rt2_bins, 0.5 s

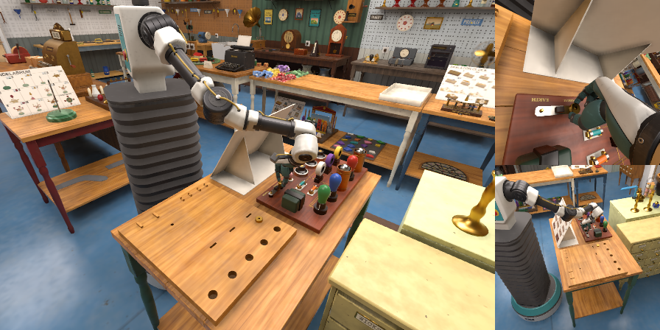R 310 -543 31, 0 0 -100, 15 99 0, 10, tips 16 29 124, 16 64 125, 7 45 70, -10 42 62, -22 41 56. Base. Camera -219 -1184 597, 43 74 -51, 87 -50 1

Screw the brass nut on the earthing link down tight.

0 128 128 128 128 128 128 233 114 131 128 140 125 128 128 128 128 128 128 128 128 128 128 128 128 128
